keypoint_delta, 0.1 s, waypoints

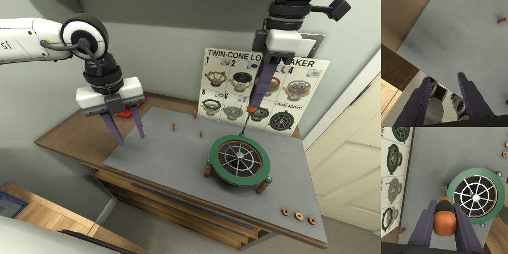R 180 230 343, 0 100 0, -25 0 -97, 29. L -176 326 287, 0 100 0, 90 0 44, 49. Base. Head 15 45. Camera 477, 0 71 71, 100 0 0

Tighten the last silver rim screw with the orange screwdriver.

R500495501495501492505501508 L500500501 B500500500 E498500
